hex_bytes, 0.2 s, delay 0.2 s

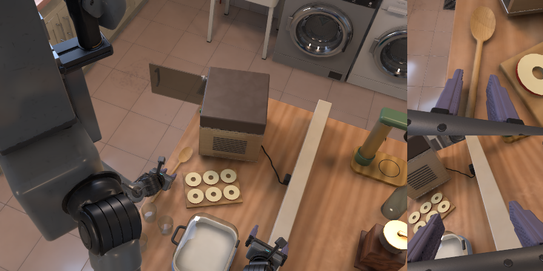R 245 1231 501, 32 56 76, 88 13 -46, 94. L -98 1501 887, 31 69 65, 87 7 -49, 36. Base. Camera 1534, 2 81 59, 100 -3 0

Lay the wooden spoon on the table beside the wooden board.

8008008008008008000008C47E46358008008009F4800800800
